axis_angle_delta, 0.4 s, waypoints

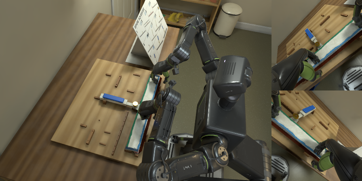R 328 -140 60, -17 -1 -99, 98 8 -17, 28, tips 15 25 124, 24 68 126, 6 68 125, -10 40 66, -21 39 59. L 332 89 62, -18 2 -98, -98 10 18, 28, tips 15 -26 124, 24 -68 126, 6 -68 125, -10 -40 66, -22 -39 60. Base. Camera 289 621 945, 13 -59 -79, -96 -27 4

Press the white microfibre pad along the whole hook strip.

right position: 0.3 -1.0 2.0; rotation: -0.07 -0.45 -0.89 5.4; gripper: 2.8; thumb: 0.0 0.0 0.0; index: 0.0 0.0 -0.1; middle: 0.0 0.0 0.0; ring: 0.0 0.0 0.1; little: 0.0 0.0 0.0
left position: -0.2 -2.3 0.6; rotation: 0.29 0.95 -0.13 0.2; gripper: 2.8; thumb: 0.0 0.0 0.0; index: 0.0 0.0 0.0; middle: 0.0 0.0 0.0; ring: 0.0 0.1 0.0; little: 0.0 0.0 0.1
base: 0.0 0.0 0.0
